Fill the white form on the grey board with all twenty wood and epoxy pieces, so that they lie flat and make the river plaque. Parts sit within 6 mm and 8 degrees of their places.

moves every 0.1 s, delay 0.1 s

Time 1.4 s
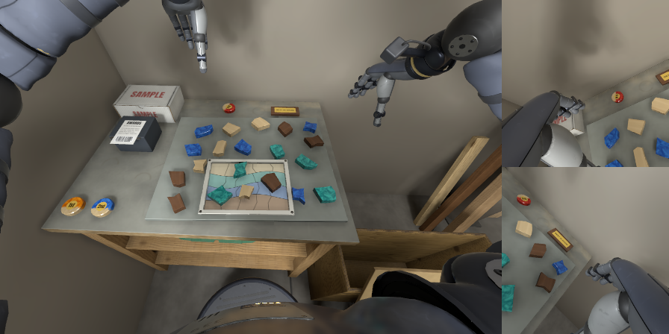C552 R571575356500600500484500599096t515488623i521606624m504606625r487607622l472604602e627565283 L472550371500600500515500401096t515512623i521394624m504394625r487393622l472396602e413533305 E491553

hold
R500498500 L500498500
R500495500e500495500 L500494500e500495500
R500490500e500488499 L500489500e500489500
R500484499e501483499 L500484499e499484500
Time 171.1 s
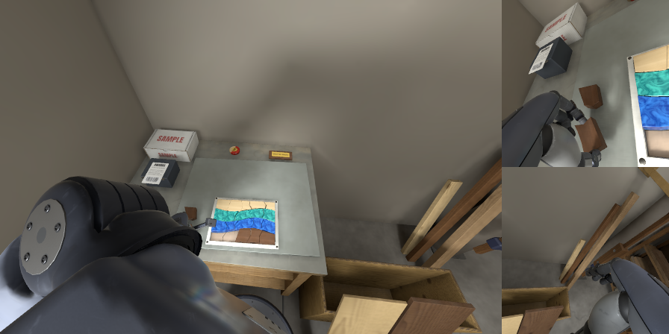C550 R638576258500600500565500576096t515488623i521606624m504606625r487607622l472604602e619566168 L443671321500600500538500407024t515480624i515427625m506456567r490460559l479461554e394596246 E540550

L514494499500533500500e470467530
L516498499499537500500t501480495m500500497r500499498e472468533
L516500498499538500500m500499498l500499499e490483507
L515501499500539499500e502496487
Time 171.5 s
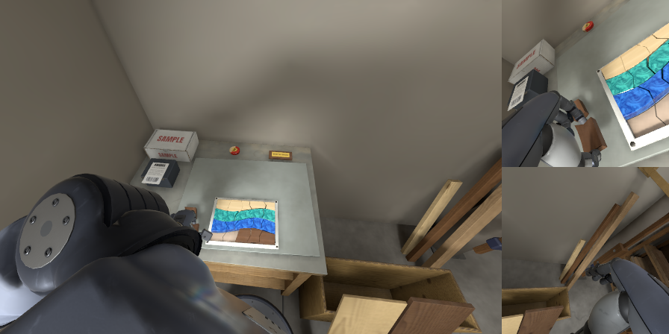C550 R638576258500600500565500576096t515488623i521606624m504606625r487607622l472604602e619566168 L448669320499600499497499400024t515480624i515427625m506456564r490459557l478460552e386587256 E540550

L516499499500540499500r500499499l500499499e501499493
L517498499501541499500e494496514
L518499500501542499500e488491535
L517501500500543500500e486486554
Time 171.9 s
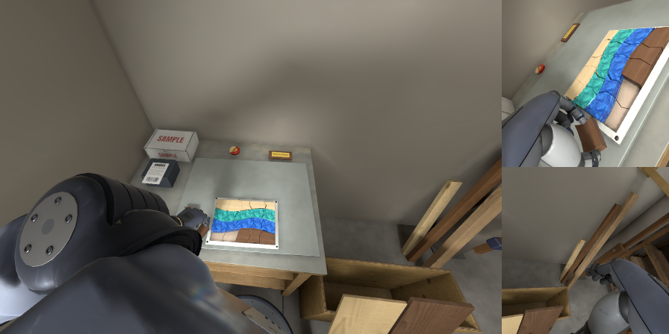C550 R638576258500600500565500576096t515488623i521606624m504606625r487607622l472604602e619566169 L456668320500600500435500424024t515480624i515427625m506455563r490458556l478459551e383584260 E540550

L517501500500544500500e488479573
L517502499500542500500e494472589
L517503498499540500500e506471594
L513505498499533500500e514479576
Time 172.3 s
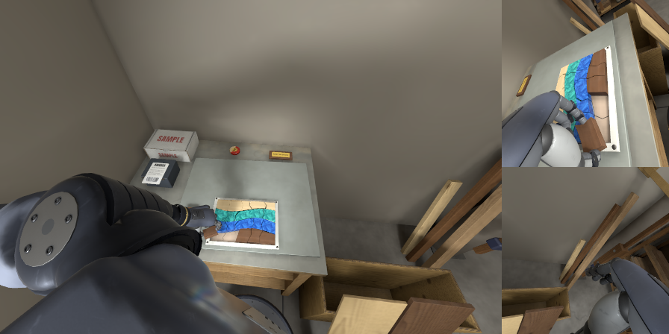C550 R638576258500600500565500576096t515488623i521606624m504606625r487607622l472604602e620566168 L464669319500600500403500478024t515480624i515427625m506455563r490458556l478459551e382574294 E540550

L509506500500523500500e515486553
L505505499500513500500
L501502499
hold
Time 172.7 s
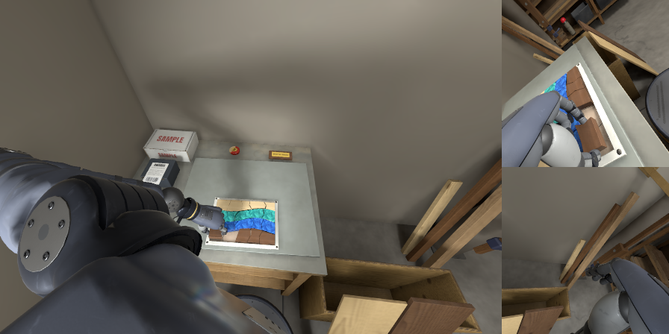C550 R638576257500600500565500576096t515488623i521606624m504606625r487607622l472604602e619566168 L467671319499600500400499508024t515480624i515427625m506455563r490458556l478458551e386570309 E540550

hold
hold
L500501500
L500502499500499500500
